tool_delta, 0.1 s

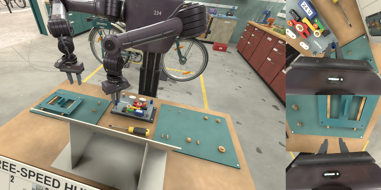R -346 453 662, 0 100 0, -100 0 8, 36. L -100 463 534, 0 100 0, -81 0 -59, 13. Base. Camera 548, 5 61 79, 100 -8 0

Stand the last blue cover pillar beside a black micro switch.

R500500500 L500500514500500500496 B500500500
